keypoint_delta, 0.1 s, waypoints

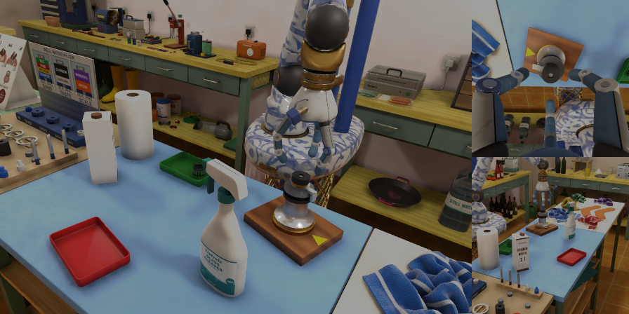R 161 314 607, 1 100 -1, -44 2 90, 71, tips 0 -47 147, 36 21 147, -36 21 147. Base. Camera 502, 3 47 88, 100 -6 0

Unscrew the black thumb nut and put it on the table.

R500506500466501508534499492t500509498i485492495m515492495 B500500500
